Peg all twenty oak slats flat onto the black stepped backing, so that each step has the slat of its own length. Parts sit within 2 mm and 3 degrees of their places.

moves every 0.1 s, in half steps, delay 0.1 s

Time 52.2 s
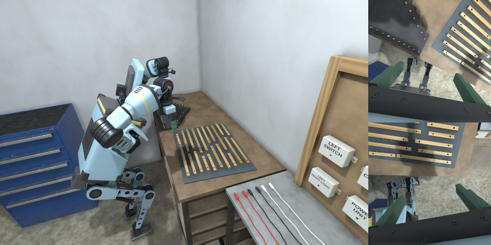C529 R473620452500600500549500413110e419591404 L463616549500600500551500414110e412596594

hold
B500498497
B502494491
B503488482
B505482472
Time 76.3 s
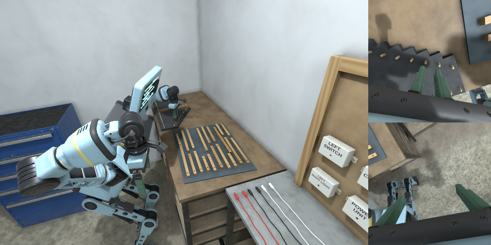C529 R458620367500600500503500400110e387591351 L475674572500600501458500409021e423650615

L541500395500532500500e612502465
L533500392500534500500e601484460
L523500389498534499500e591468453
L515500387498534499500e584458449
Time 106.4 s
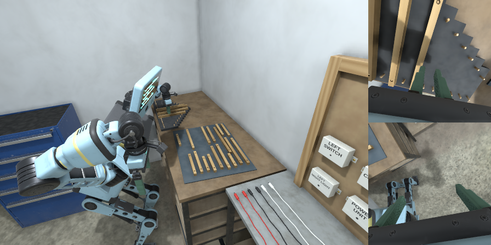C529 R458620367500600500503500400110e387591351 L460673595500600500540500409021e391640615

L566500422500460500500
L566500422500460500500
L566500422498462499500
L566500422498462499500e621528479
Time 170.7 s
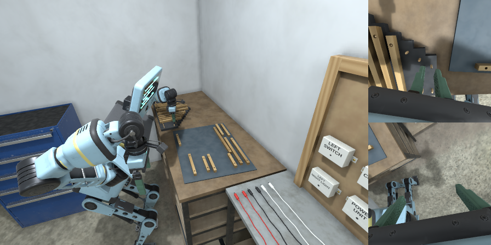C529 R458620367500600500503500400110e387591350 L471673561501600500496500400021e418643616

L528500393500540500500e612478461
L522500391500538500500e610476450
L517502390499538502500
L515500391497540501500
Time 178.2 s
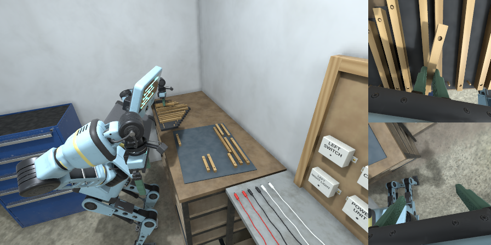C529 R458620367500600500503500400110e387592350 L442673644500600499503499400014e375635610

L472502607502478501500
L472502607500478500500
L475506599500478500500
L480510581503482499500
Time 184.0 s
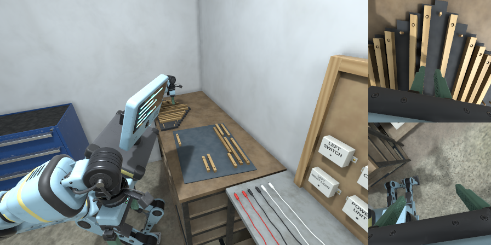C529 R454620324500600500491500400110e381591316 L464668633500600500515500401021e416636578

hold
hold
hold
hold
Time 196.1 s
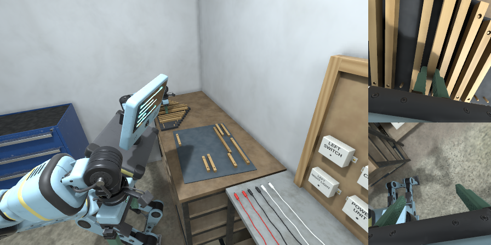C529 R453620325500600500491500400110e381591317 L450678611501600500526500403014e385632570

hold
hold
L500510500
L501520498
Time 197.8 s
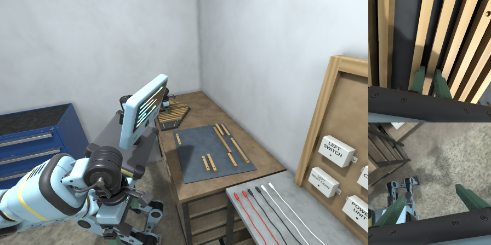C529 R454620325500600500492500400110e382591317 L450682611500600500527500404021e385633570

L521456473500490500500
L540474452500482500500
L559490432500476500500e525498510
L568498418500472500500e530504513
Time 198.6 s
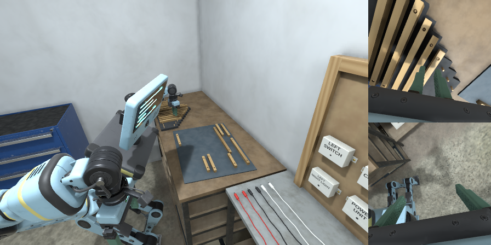C529 R453620325500600500491500400110e382591317 L472673586500600501555501417021e395630574

L571500418498470499500e571522520
L570500417500470500500
L571500415500470500500
L572500416498470499500
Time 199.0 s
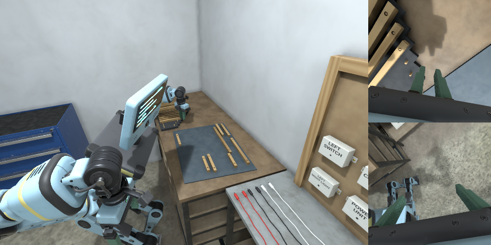C529 R453620325500600500492500400110e382591317 L488673568500600501573501431021e411634578

L572500416498470499500
L571500418500470500500
L571500418500470500500
L572502416500470500500e616548469
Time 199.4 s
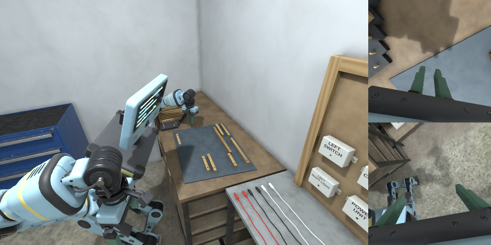C529 R453620325500600500492500400110e382591317 L503673550500600500586500449021e435645578

L572500416500470500500e603518464
L571498415501470498500e598502456
L571498415501470498500e592500452
L571500415498470499500e584490449
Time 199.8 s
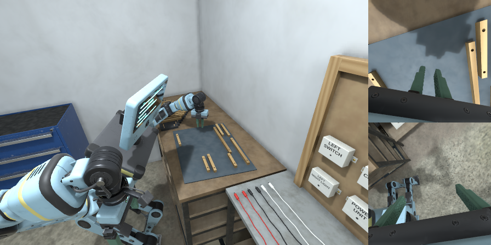C529 R453620325500600500492500400110e382591317 L519673531500600501595500470021e459652570

L571502415498470499500e575478447
L572500416498470499500e570466444
L572500416500470500500e563456441
L571500415500470500500e560448434
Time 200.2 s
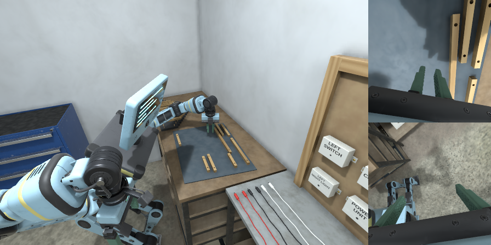C529 R453620325500600500492500400110e382591317 L535674513499600500600501492021e476647559

L571500415499470497500e561458426
L565506423499474497500e552480429
L554518435498478499500
L541530455498484499500
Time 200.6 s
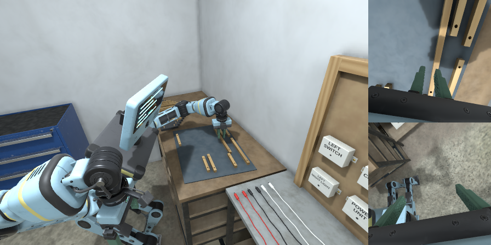C529 R454620325500600500491500400110e382591317 L549674496500600500599500513021e489639543

L521542476500492500500
L510534490498496499500
hold
hold
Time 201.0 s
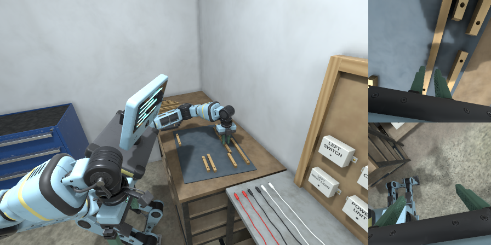C529 R454620325500600500492500400110e382591317 L554681491500600500598500520021e494641536

hold
L499510502
L501522503503502499500
L501530503
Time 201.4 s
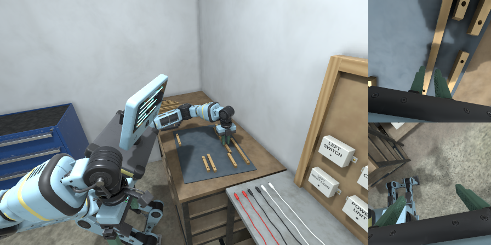C529 R453620325500600500491500400110e382591317 L554683491500600500598500519021e494643537

L500532500500500500500
L500522500
hold
hold
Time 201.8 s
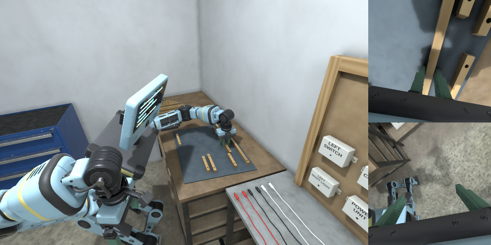C529 R453620325500600500492500400110e382591317 L554687491500600500598500519021e493645537

L500502500500500500479
hold
hold
hold
L502486501
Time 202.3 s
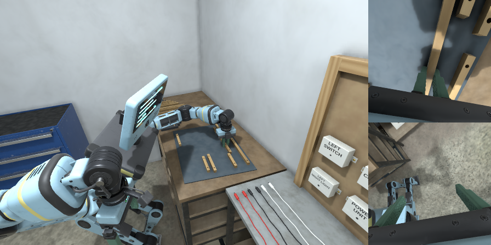C529 R453620325500600500492500400110e382591317 L554687491500600500598500519014e493645537

L502460501
L492438509500504500500
L477432526500510500500e486468520
L460450550500516500500e466474549
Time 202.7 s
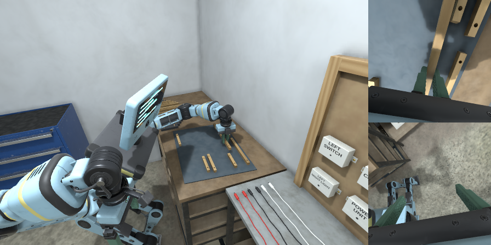C529 R454620325500600500491500400110e382591317 L552676494500600500599500516014e492640539

L443478572500522500500
L434496585502526501500
L431502589502528501500
L430500588502528501500
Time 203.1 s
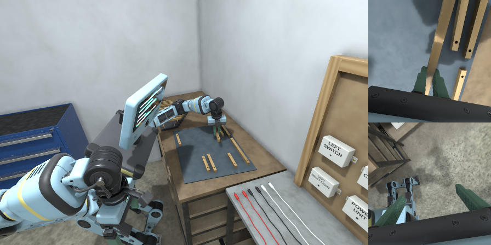C529 R453620325500600500492500400110e381591316 L540674509501600501600499500014e483640551

L430500588501528503500
L430500588501528503500
L433500587500526500500
L433500587500526500500
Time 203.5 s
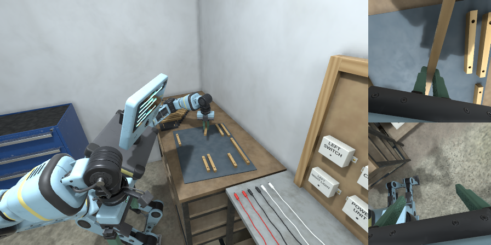C529 R454620325500600500492500400110e381591316 L525674527501600501598499479014e466642566

L430500588501528503500
L431500586501528503500
L433500587502528501500
L431500589500528500500
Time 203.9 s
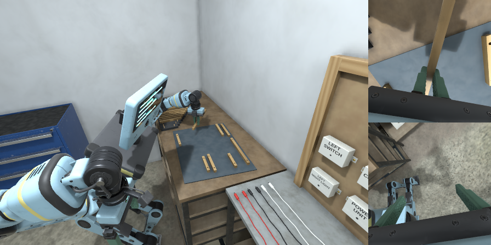C529 R454620325500600500491500400110e381591316 L510674546500600500591500459014e446644576

L430500588500526500500
L431498586502526501500e413510513
L434498585502528501500e422516507
L433500587500528500500
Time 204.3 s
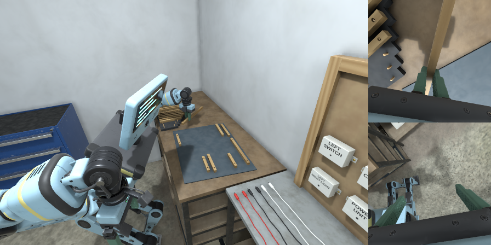C529 R454620325500600500491500400110e382591317 L493673567501600500579500439014e422647580

L431502586500528500500e420500496
L431502586502528501500e422486493
L433500587502528501500e428472489
L433498587500528500500e433460485
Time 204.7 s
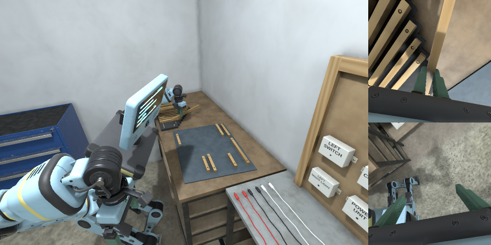C529 R453620325500600500492500400110e382591317 L479674584500600500567500425014e409646579

L431500586500528500500e436448480
L431500586503528499500e444448479
L433498587503528499500e461464483
L433498587500528500500e474486489
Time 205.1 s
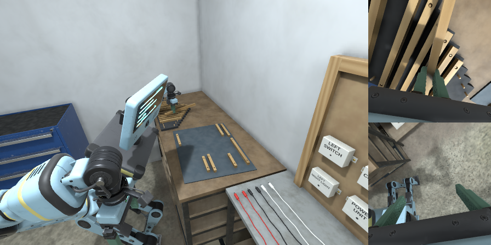C529 R453620325500600500492500400110e382591317 L464674603500600500550500413014e395636575

L433500587500528500500e483498493
L437504581501526498500e489502498
L447508566502520501500
L464512548502514501500
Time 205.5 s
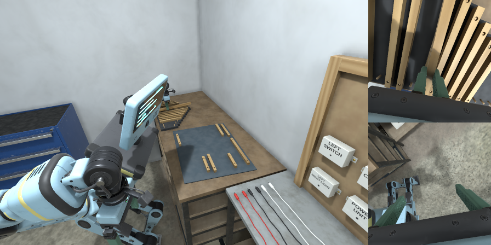C529 R453620325500600500492500400110e382591317 L450674620501600499532499405014e391635573

L482516526502508501500
L492512512503504499500
hold
hold
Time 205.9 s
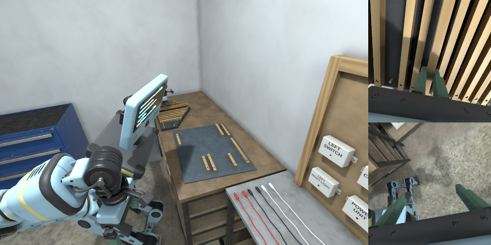C529 R454620325500600500492500400110e381591317 L446677626500600501526501404014e391635573

hold
hold
L501510498
L501518498
L500518500498500499500
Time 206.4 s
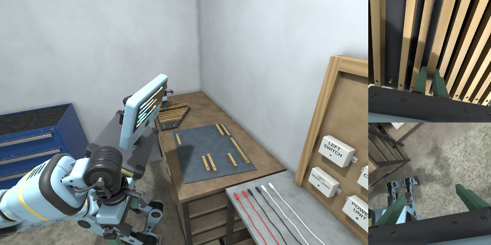C529 R453620325500600500492500400110e382591317 L446677625500600501526501404014e390635573

L500518500
L500522500
L502524501
L500516500
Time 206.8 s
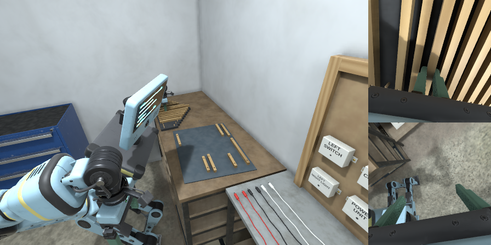C529 R453620325500600500492500400110e382591317 L446682625500600500526500403014e390636573

hold
hold
hold
L500500500500500500510
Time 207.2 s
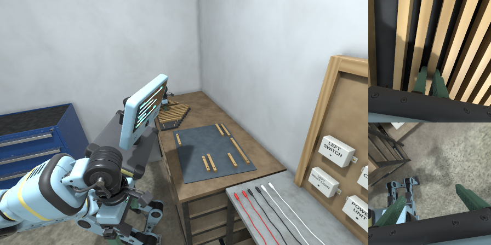C529 R453620325500600500491500400110e382591317 L446684626500600500526500404014e390637573

L500500500500500500507
hold
hold
L500486500
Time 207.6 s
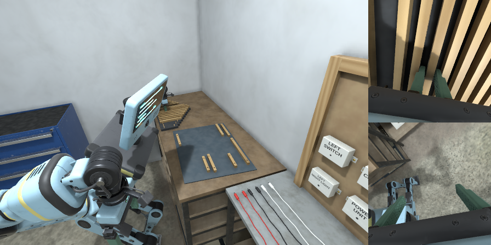C529 R453620325500600500491500400110e382591317 L446684626500600500526500403021e390637573

L500458500
L508446491500504500500
L524458473500510500500
L543476452500516500500e506482499
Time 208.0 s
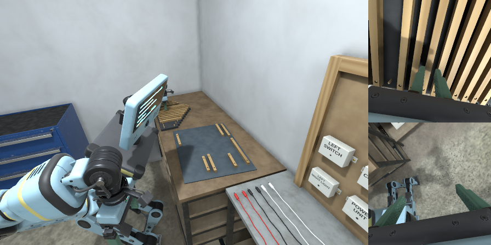C529 R453620325500600500492500400110e381591317 L447675624501600500524500403021e391635573

L559490432500522500500e510480500
L570498420500528500500e515492503
L572500416500530500500e523504509
L574500417500528500500e533508513
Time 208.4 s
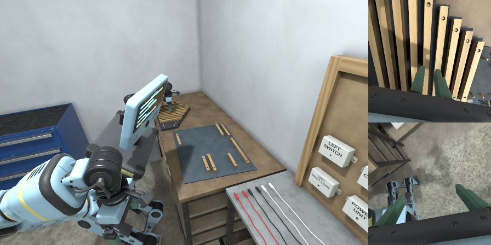C529 R454620325500600500491500400110e382591317 L461673609500600500506500400021e393632573

L574500417500528500500
L572500416500530500500
L572500416500530500500
L574500417498528499500
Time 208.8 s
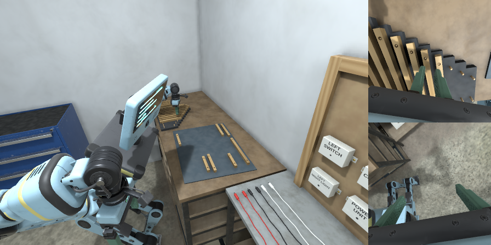C529 R453620325500600500491500400110e382591317 L477673591500600501485501401021e401634576

L573500419498528499500
L574500417500528500500
L574500417500528500500
L574500417500530500500
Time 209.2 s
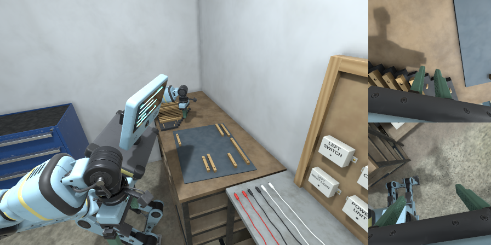C529 R453620325500600500492500400110e382591317 L493673573500600501464501407021e416638579

L573500419500530500500
L574500417500528500500
L574500417500528500500e608532477
L574500417500528500500e599526469
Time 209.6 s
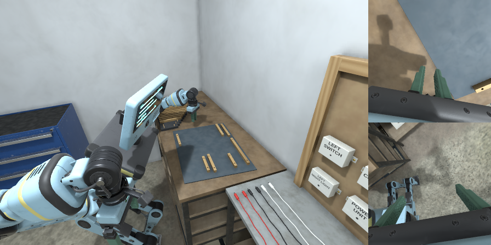C529 R453620325500600500492500400110e382591317 L509673555500600500445501417021e439647578

L574498417498530499500e601522460
L572502416500530500500e594512455
L574500417500528500500e587498451
L572498416500528500500e578482450
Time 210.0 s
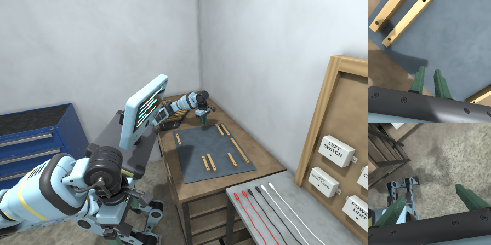C529 R454620325500600500492500400110e382591317 L525674538500600500428500431021e461651570

L572500416500530500500e574470446
L574500417499528497500e569462443
L574500417499528497500e561458440
L574500417498528499500e564464428
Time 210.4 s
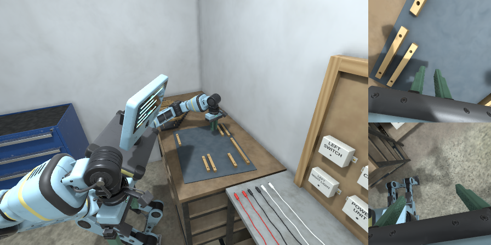C529 R454620325500600500491500400110e382591317 L544673517500600500413500450021e481643554

L574500417500528500500e564474418
L574500415500530500500
L574502415498530499500
L567508425499526497500
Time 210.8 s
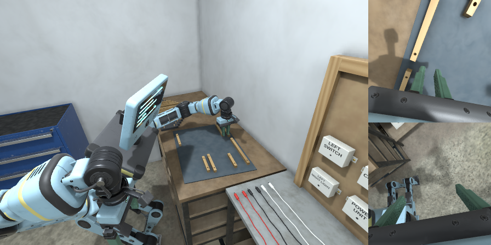C529 R454620325500600500492500400110e382591317 L560673499499600500404499471021e495639534

L556520437499522497500
L540530457498516499500
L523540477498508499500
L513536492
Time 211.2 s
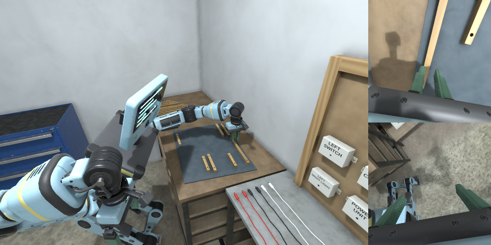C529 R454620325500600500491500400110e382591317 L568678489500600500402500482021e500639521

hold
L500504500500500500500
hold
L500500500
hold
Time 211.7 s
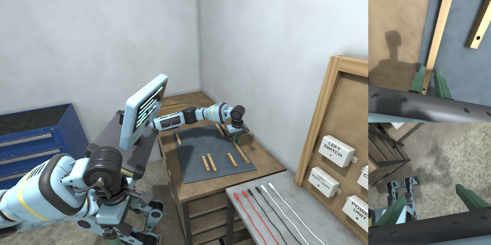C529 R453620325500600500491500400110e382591317 L569681489500600500402500483021e501641520

hold
L501502498
L503506495
L502514497500502500500
L501522498
L500524500
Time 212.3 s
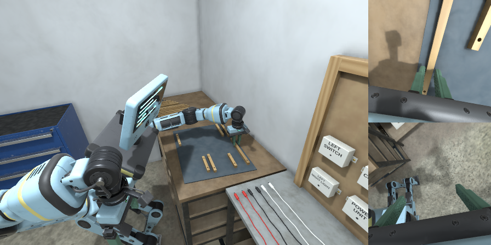C529 R453620325500600500492500400110e382591317 L570683488500600500401500483021e501643520

L500522500
L500514500
hold
hold
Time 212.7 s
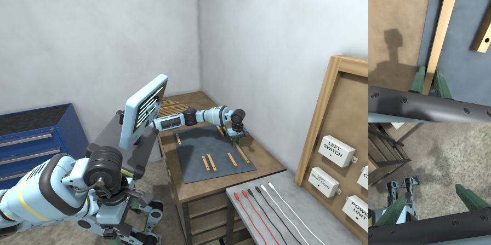C529 R454620325500600500492500400110e382591317 L570687488500600500401500483021e501644520

hold
L500500500500500500479
hold
hold
hold
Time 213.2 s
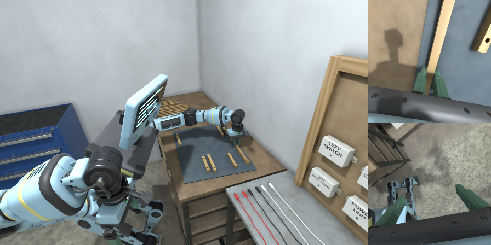C529 R453620325500600500492500400110e382591317 L570687488500600500401500483014e501644520

L500484500
L499456502e502470494
L492438509500496500500
L477436526500492500500
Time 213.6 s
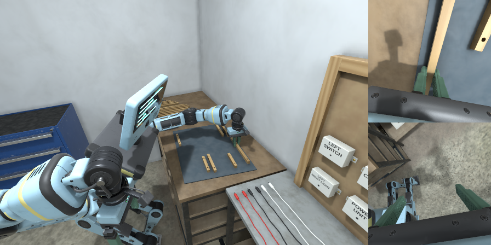C529 R454620325500600500491500400110e382591317 L570683488500600500401500483014e501642520

L460454550500486500500
L444478571500480500500
L435498584499476502500
L430502588499474502500
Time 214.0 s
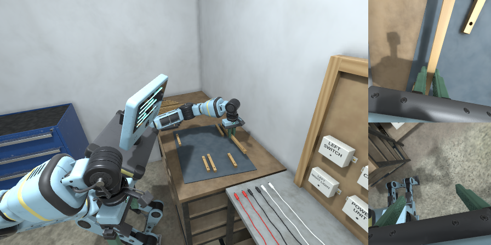C529 R454620325500600500492500400110e382591317 L560673500501600500404501471014e493640538

L431500586499474502500e435506594
L431500586499474502500
L431502586499474502500
L431502586502474501500
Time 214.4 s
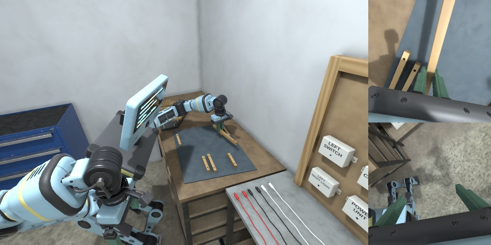C529 R454620325500600500491500400110e382592317 L547673516501600500410501456014e482641552

L431500586502474501500
L432500584499474502500
L431500586499474502500
L431500586500474500500
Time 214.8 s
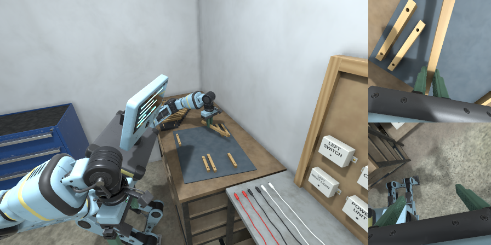C529 R453620325500600500491500400110e382592317 L532673535501600500421500439014e466643566

L432500584500474500500
L434500585499476502500
L434500585499476502500
L432500584500474500500
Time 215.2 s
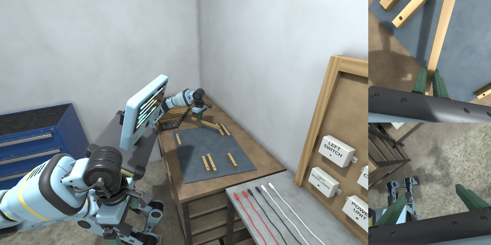C529 R453620325500600500491500400110e382592317 L515673556500600500436500423014e443645577

L432500584502474501500
L432500584502474501500
L432500584500474500500
L434500585500476500500
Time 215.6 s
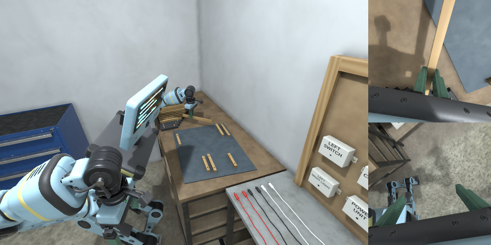C529 R453620325500600500491500400110e382592317 L502674572500600500450500413014e430646579

L433500587500476500500
L432500584500474500500
L432500584500474500500
L432502584500474500500e446478494
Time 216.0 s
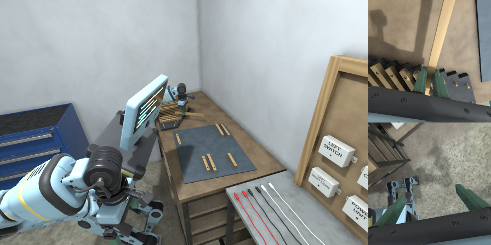C529 R454620325500600500492500400110e382592317 L487674590500600500467500405014e415646579

L432502584500474500500e444460490
L434500585500474500500e450454488
L434500585500476500500e463454487
L434500585502476501500e475458487
